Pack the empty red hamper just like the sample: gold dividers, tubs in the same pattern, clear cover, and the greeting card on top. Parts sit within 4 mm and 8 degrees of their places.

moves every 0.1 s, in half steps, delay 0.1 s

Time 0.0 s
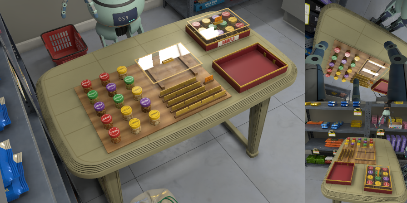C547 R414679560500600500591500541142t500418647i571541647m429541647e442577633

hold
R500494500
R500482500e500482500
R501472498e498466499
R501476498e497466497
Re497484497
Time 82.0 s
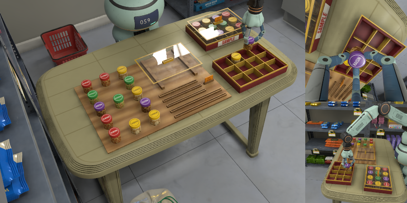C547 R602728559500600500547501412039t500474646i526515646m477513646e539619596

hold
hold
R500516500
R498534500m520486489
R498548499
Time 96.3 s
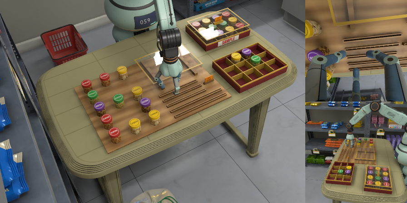C547 R505738494501600501599500487056t500464646i531518646m469518646e492622561

R411500457499490502500
R424500462500492502500
R436500469500494500500
R455500478498494500500
R469500485
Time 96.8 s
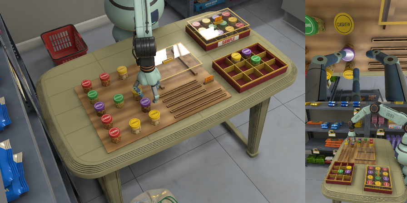C547 R483738484500600500600500496056t500464646i531518646m469518646e479628556

R486500493
R495500497
hold
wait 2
B500497500
B500492500
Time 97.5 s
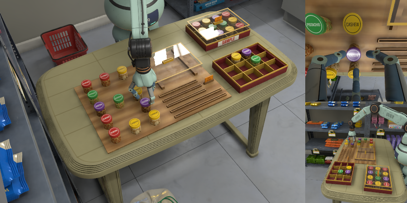C547 R481738483500600500600500496056t500464646i531518646m469518646e478629556

B500486500
B500480500
B500476500
B500472500
B500468500
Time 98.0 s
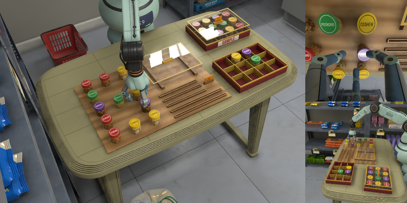C547 R473738478500600500600500496056t500464646i531518646m469518646e471629552

B499466499
B499466499
B500465500
B500465500
B500466500
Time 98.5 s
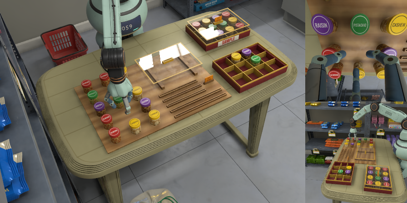C547 R454738468500600500600500496056t500464646i531518646m469518646e451629542

B500470500
B500472500
B500477500
B500482500
B500486499
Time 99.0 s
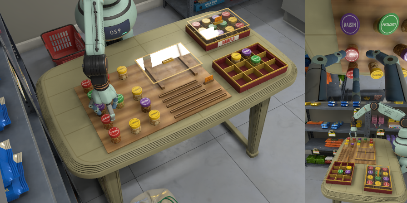C547 R442739462500600500600500496056t500464646i531518646m469518646e440629536

B500492499
hold
hold
hold
hold
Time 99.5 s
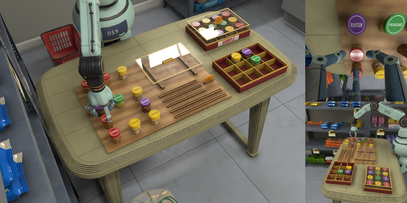C547 R439738461500600500600500496056t500464646i531518646m469518646e437629534

hold
hold
hold
hold
R500516500
R502532500
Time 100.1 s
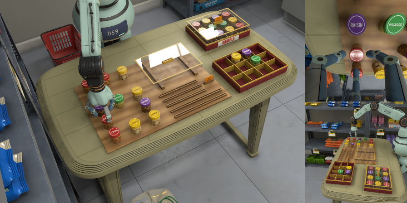C547 R439739461500600500600500496056t500464646i531518646m469518646e437630534

R502534500500498500500t500505499i494496499m506497499
R500526500t500502500i499499500m501499500
R500516502t500506499i492495498m508495498
R500504500t500499501i501501501m498501501
Rm498501501
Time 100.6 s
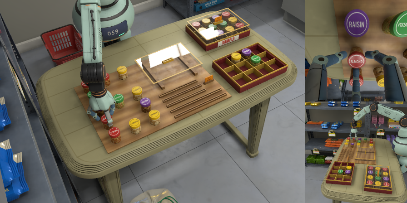C547 R439746461500600500600500497046t500468646i527516646m473515645e437633532

Rt500503501i498499501m502499502
Rm503498500
Rt500505500i496497500m504498500
Rt500505500i499499500m505497500
Rt500506500m501500500
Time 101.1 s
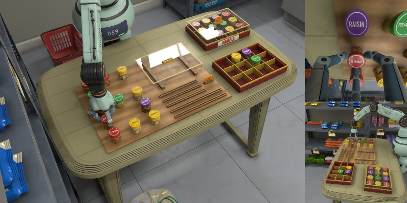C547 R439746461500600500600500497043t500471647i526515647m474515647e437633532

Rt500504498i494496498m505497498
Rt500510496i484491494m513492494
Rt500512494i481489491m517489492
Rt500513494i481489491m517490492
Rt500515494i480488490m520490491
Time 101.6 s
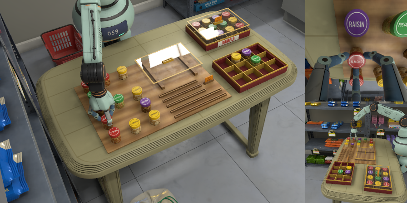C547 R439746461500600500600500497040t500473646i524514646m475514646e437633532

Rt500517493i478487489m522489489
Ri477487489m523488489
Rt500517493
R500496500i477487488
R500476500
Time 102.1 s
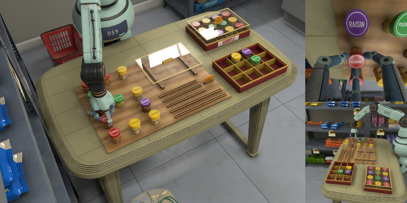C547 R439746461500600500600500497039t500473646i524514646m476513646e437633532

R505454503
R520434513
R539430525
R564450539
R583478551
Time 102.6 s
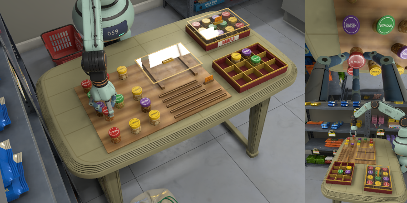C547 R444733464500600499600500497039t500473646i524514646m476513646e439623537

R593494557
R593498557
R591500557
R589500556
R591500557
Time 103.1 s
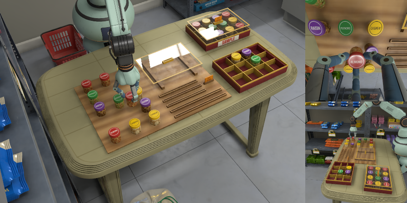C547 R471730480499600499600500497039t500473646i524514646m476513646e454612546

R591500555
R591500555
R593498557
R591500557m523489489
R593500557
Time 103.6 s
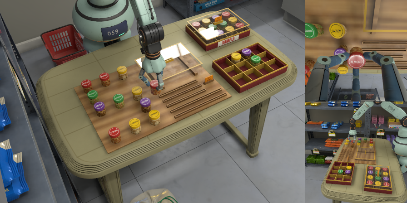C547 R493730494499600499600501496039t500473646i524514646m476513646e464609552

R593500557
R591500555
R593500557
R591500557
R591500555
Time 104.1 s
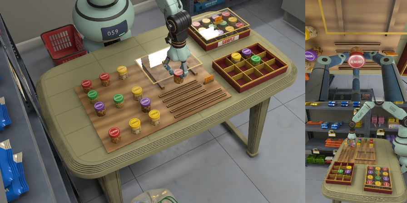C547 R519730510499600500600500496039t500473646i524514646m476514646e477610560

R591500555
R591500557
R591500557
R593500557
R591500555
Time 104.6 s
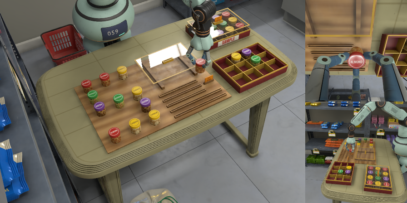C547 R547730527499600500600501496039t500473646i524514646m476514646e492616569

R586500554
R583500551
R571500542
R558500535
R542500526
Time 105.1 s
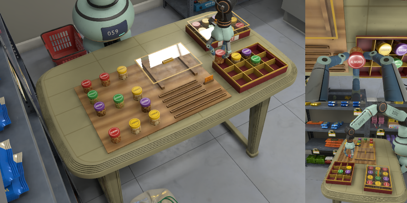C547 R569730540499600500600501496039t500473646i524514646m476514646e503625576

R529500517
R514500507
hold
hold
hold
hold
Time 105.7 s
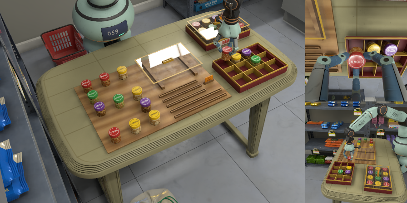C547 R574730544500600500600500496039t500473646i524514646m476514646e504628578

R499522502
R499546502502500501500
R498558500
R500556500
R500546500
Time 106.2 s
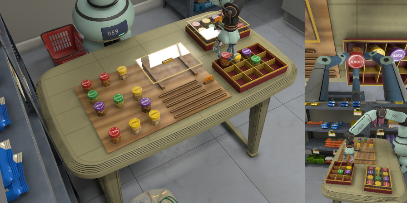C547 R574741544499600501600501497039t500473646i524514646m476514646e507635576

R500534500t500513495i482490492m518492493
R498520500t500504499i493497498m506497498
Rt500499500i501500500m499500500
R500502500t500497500i503501500m497501500
Rt500496500i503502500m497502500
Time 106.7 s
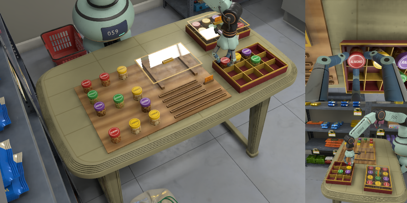C547 R574746544499600501600501496042t500471646i526515647m475514646e507638576

hold
hold
R500476498t500498500i501501500m499501500
R492454494t500496500i503502500m496502500
R468460471t500496500
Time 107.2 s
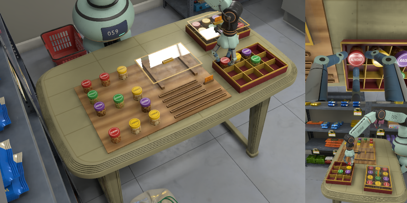C547 R573741543500600501600500496050t500467646i529517647m471517646e506635576

R441476445
R426488428500500500500
R421496425
R419500426500500498500
R421500425
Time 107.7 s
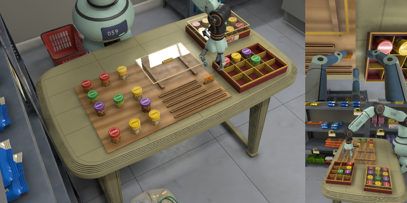C547 R556738527500600501600500496056t500464646i531518647m469518646e498627569

R422500427
R421500425498500500500
R421500423
R421500425
R421500425
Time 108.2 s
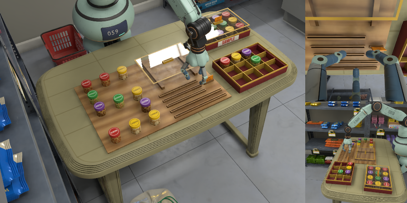C547 R534738507501600500600499496056t500464646i531518647m469518646e487624558

R422500427498500499500
R422502427
R421500425
R421500425
R421500425
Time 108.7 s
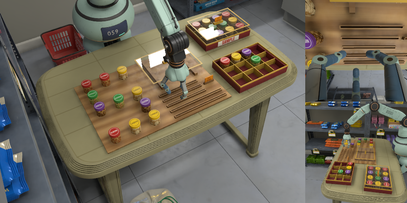C547 R512738486502600499600498497056t500464646i531518647m469518646e475625548

R423500427498500499500
R429502432
R440500443
R451500455
R462500466
